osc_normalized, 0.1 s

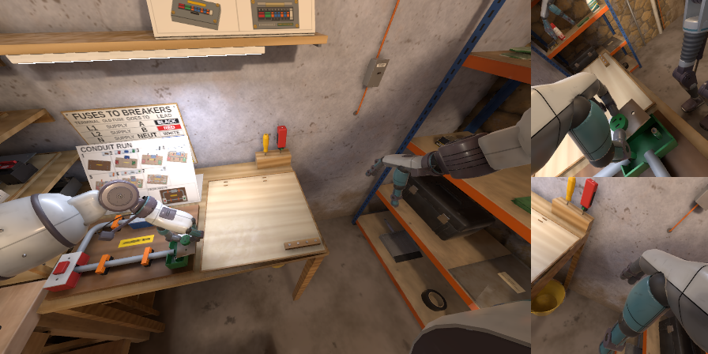R 500 -480 1061, 0 0 -100, 100 0 0, 119, tips 21 -14 152, 30 130 154, 6 130 155. L 453 220 942, 0 0 -100, 11 99 0, 14, tips 25 -34 133, 26 -81 135, 9 -56 79. Base. Head -8 45. Camera 137 -11 1529, 70 -10 -71, -14 -99 0

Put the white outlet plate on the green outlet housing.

[0.000, 0.000, 0.000, 0.000, 0.000, 0.000, -1.00, 0.000, 0.000, 0.000, 0.000, 0.000, 0.000, 0.000, 0.000, 0.000, -0.023, 0.061, -0.007, -0.003, -0.001, -0.026, 0.99, 0.000, 0.000, 0.000, 0.000, 0.000, 0.000, 0.000, 0.000, 0.000, 0.000, 0.000, 0.000, 0.000, 0.000]
